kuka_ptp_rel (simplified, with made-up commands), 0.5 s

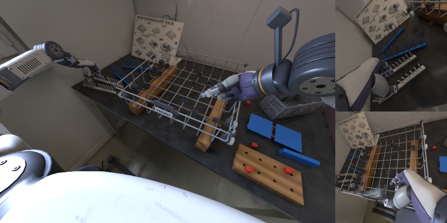R joints 85 47 -62 132 83 -76 128, 415 -19 259, -14 81 -57, 84 -20 -50, 27, tips 16 18 125, 15 76 126, 7 43 74, -10 40 66, -21 39 60. L joints 74 81 -73 72 100 -55 -21, 556 596 92, 0 0 -100, -99 15 0, 31, tips 15 -24 124, 21 -70 125, 4 -70 125, -12 -70 122, -28 -73 109. Torso joints 566. Base. Camera 122 21 511, 59 17 -79, 28 -96 0

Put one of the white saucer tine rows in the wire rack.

R: GRIP(27.2)
L: PTP_REL {A1 -2.31, A2 -0.26, A3 -0.65, A4 -0.35, A5 1.06, A6 2.82, A7 -0.94}
L: GRIP(31.1)
